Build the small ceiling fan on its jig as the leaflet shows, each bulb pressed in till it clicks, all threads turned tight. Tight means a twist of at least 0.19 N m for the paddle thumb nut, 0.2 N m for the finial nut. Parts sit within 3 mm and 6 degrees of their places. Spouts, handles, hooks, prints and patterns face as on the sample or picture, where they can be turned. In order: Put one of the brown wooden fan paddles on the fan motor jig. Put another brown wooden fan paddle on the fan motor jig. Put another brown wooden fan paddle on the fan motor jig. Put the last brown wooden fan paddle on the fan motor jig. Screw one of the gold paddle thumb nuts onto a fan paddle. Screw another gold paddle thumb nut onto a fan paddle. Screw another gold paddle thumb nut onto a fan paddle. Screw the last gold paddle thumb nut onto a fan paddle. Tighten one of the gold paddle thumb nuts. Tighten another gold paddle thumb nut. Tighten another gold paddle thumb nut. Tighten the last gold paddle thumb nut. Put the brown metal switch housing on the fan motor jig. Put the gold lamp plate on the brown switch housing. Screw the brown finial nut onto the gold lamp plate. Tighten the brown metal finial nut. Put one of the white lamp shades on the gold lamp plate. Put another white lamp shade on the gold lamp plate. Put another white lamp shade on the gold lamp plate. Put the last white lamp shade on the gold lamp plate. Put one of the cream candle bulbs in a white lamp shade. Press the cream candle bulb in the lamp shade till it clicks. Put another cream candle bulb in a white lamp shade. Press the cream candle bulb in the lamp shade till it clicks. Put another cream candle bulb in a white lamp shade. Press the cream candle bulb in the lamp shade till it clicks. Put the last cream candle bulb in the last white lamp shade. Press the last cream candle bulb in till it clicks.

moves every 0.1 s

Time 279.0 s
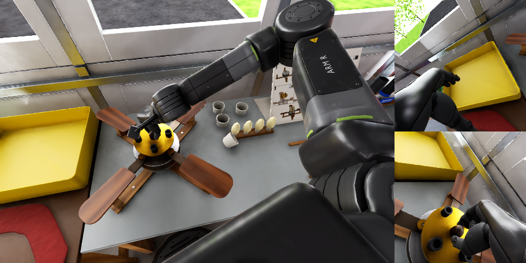C552 R462618338499600501424498565010t516530624i516564625m506545563r490543556l478542551e553540342 L369579289500600500547500412096t515512623i521394624m504394625r487393622l472396602e369541190 E472552

hold
R501499500
hold
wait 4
R501499500500505500500t504523492i503478492
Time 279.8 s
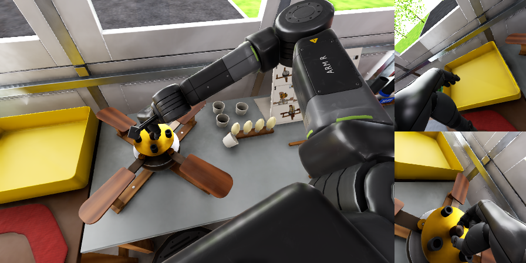C552 R463618338499600501424498565010t516530624i516564625m506545563r490543556l478542551e553540342 L369579289500600500547500412096t515512623i521394624m504394625r487393622l472396602e369541190 E472552

R501499500500512500500t504525491i503476491
R501500500500523500500
R501500500500535500500t504525490
R501500500500549500500
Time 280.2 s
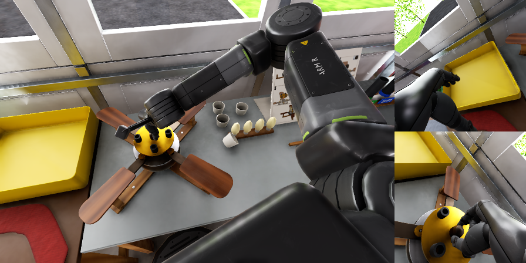C552 R463618338499600501445499583010t516530624i515564625m507545563r490543556l478542551e547542343 L369579289500600500547500412096t515512623i521394624m504394625r487393622l472396602e369541190 E472552

R501500501500558499500e447510497
R502500501500564499500
R502500501500565499500e445504489
R503500500500565499500e449501486
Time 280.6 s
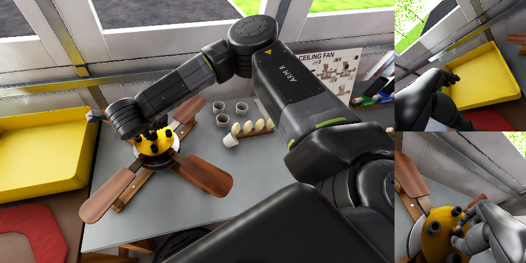C552 R463618338500600501523499597010t516529624i515563625m507545563r490543556l478542551e527546341 L369579289500600500547500412096t515512623i521394624m504394625r487393622l472396602e370540190 E472552

R503500500500565499500e453492484
R503500500500565499500e461491484 Le500498499
R503499500500565499500t502526491e469495486 Le500501499
R503500500500565500500e479504490 Le500503498
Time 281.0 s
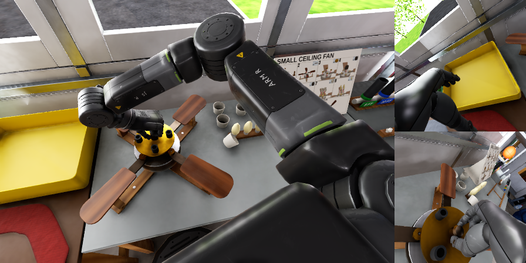C552 R463618337502600500590498544010t517529624i515563625m507545563r490543556l478542551e512544335 L370580289500600500547500412096t515512623i521394624m504394625r487393622l472396602e370541190 E472552

R503499500500566500500e487506494
R503499500500565500500
R503500499500565500500
R503500499500566500500
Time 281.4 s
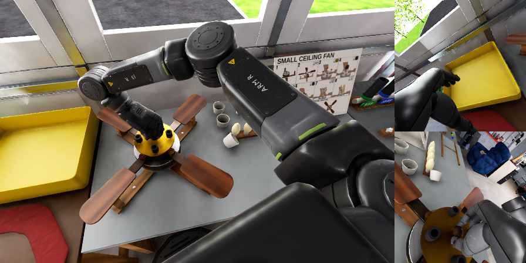C552 R463618337501600499591498459011t515528624i515562624m507545562r490543556l478542551e510547334 L370579289500600500547500412096t515512623i521394624m504394625r487393622l472396602e370541190 E472552

R503500499500565501500t503528489
R503500499500565501500
R502500499499566501500
R502500499499566501500t506527490
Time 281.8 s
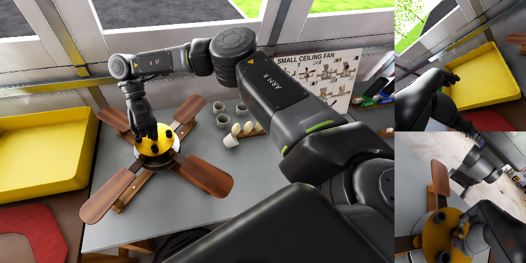C552 R463618337500600499527499404010t513528624i515562624m507545562r490543556l478542551e523551339 L370579289500600500547500412096t515512623i521394624m504394625r487393622l472396602e370541190 E472552

R502500499500564501500
R502499499500556501500
R502499499500545501500
R502499499499527501500
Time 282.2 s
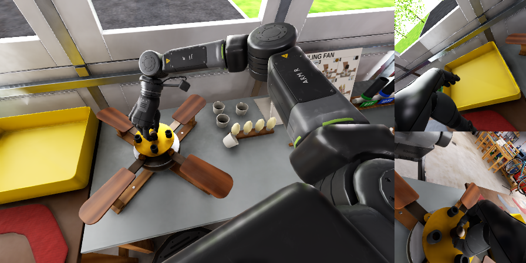C552 R463618337499600499454499411010t513529624i515563625m507545562r490543556l478542551e542549343 L369579289500600500547500412096t515512623i521394624m504394625r487393622l472396602e370541190 E472552

hold
R502499499500502501500
hold
hold
R501499499501499501500t504514496i502489496
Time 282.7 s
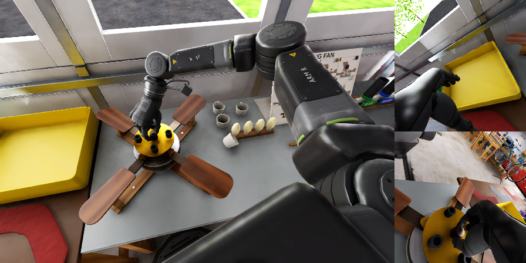C552 R463618337499600498445498416010t513529624i515563625m507545562r490543556l478542551e545549343 L369579289500600500547500412096t515512623i521394624m504394625r487393622l472396602e370541189 E472552

R500499500501497501500t499500500i500499500
R500499500501494501500t500499500i500501500
R500498500500490501500t500499500i500501500
R501497500499480501500t500499500i500502500
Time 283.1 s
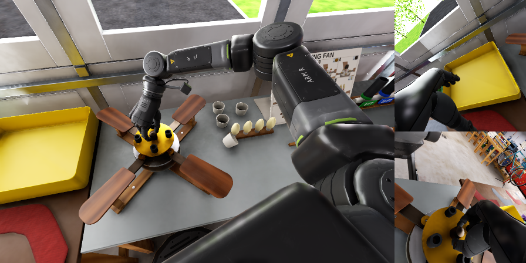C552 R462618337499600498452498413014t513526624i515565625m507545563r490543556l478542551e543550343 L369579289500600500547500412096t515512623i521394624m504394625r487393622l472396602e369541190 E472552

R501496500499469501500t500498500i500502500
R501497500498455500500t500497500i500504500
R501498500498445500500t500497499i500502500
R501499500497439499500t501498500i500502500m500499503r500498502l500499501
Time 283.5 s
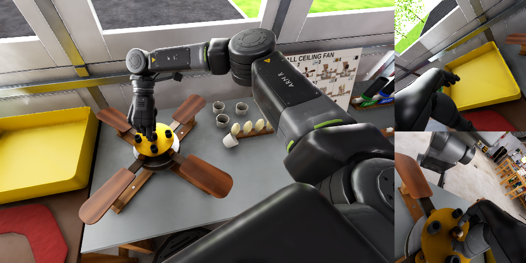C552 R462617337500600495505495400019t513523624i515568625m507545563r490543556l478542551e528552340 L369579289500600500547500412096t515512623i521394624m504394625r487393622l472396602e369541190 E472552

R501499500498438499500t501500500i500501500m500499506r500499504l501497503
R501499500499437498500r500497505l501498505
R502498500499437498500t501501500i500501500m500500506r500499506e459492481
R502498500500438498500i500501500m500500502l500500502e470479483
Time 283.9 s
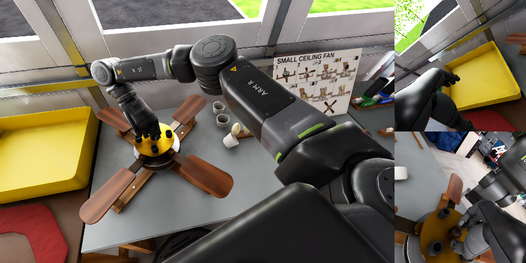C552 R463617337505600494577492437019t514523624i515569625m507544569r490540561l479539556e509552333 L370579289500600500547500412096t515512623i521394624m504394625r487393622l472396602e370541190 E472552

R502499500501437499500m500500502r500500504l500500502
R502499501501437500500m500500502e489472492
R502500500500437500500r500500502l500500502
R502499500500438500500m500500502l500500502
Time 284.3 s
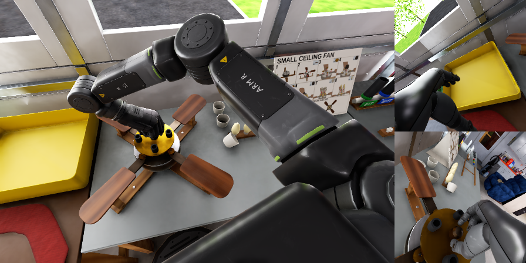C552 R463617338508600501598492516019t514523624i515570625m507544572r490540565l479539558e505541330 L370579289500600500547500412096t515512623i521394624m504394625r487393622l472396602e370541190 E472552

R501499500500438500500m500500502r500500501
R501499500500438500500e520480507
R501498499500438500500m500500502
R502499499500439500500e538495516
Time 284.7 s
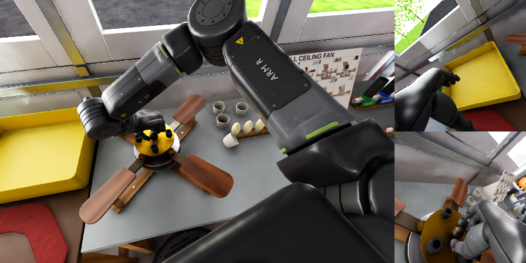C552 R463617338505600507553492584019t514523624i515570625m507543574r490540566l478539559e512533333 L370579289500600500547500412096t515512623i521394624m504394625r487393622l472396602e370541190 E472552

R502499499500438500500e547499518
R501499500500437501500
R501498500500438501500
R501499500500439501500
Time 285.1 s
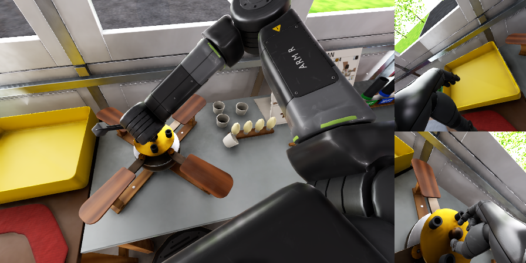C552 R462617338498600508472492596019t514523624i515570625m507543574r490540566l478539559e532530339 L369579289500600500547500412096t515512623i521394624m504394625r487393622l472396602e370541190 E472552

R502500499500441501500e562503506
R502501500500447501500e559516505
R502502501500457501500e546522503
R501501502500473501500
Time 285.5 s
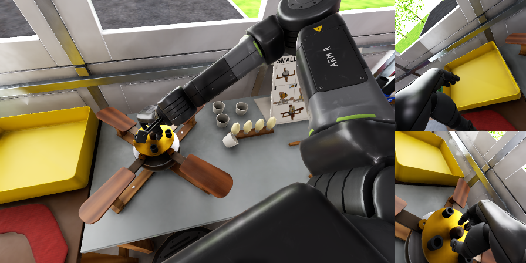C552 R462618337493600505416492553019t514523624i515570625m507543574r490540566l478539559e553534341 L369579289500600500547500412096t515512623i521394624m504394625r487393622l472396602e369541190 E472552

Re511507500
hold
hold
hold
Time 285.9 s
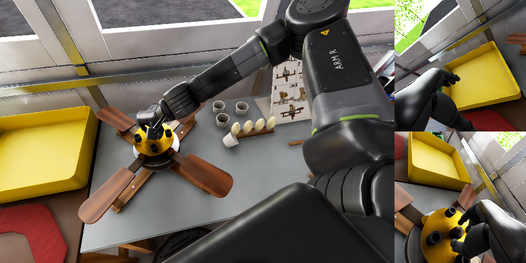C552 R462617337492600504411491545019t514523624i515570625m507543574r490540566l478539559e556535341 L369579289500600500547500412096t515512623i521394624m504394625r487393622l472396602e370541190 E472552

Rt501503500i500497500
R501500501500501500500
Rt501503500i500497500
R501500500500502500500t500500501i500496500
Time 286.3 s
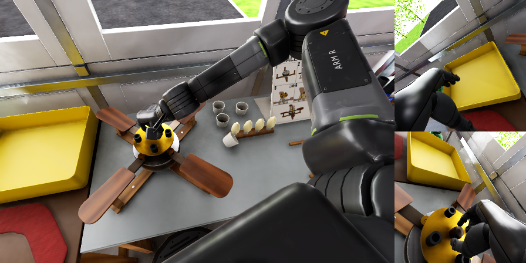C552 R462617338492600504412491546015t515525624i515567625m507543574r490540566l478539559e556535341 L369579289500600500547500412096t515512623i521394624m504394625r487393622l472396602e369541190 E472552

R501499500500505500500t500498500
R501499500500510500500i500496500
R501499499500522500500t500505499m500500499
R501499499500534500500t501514497i501490497m500500497r500500498l501500498
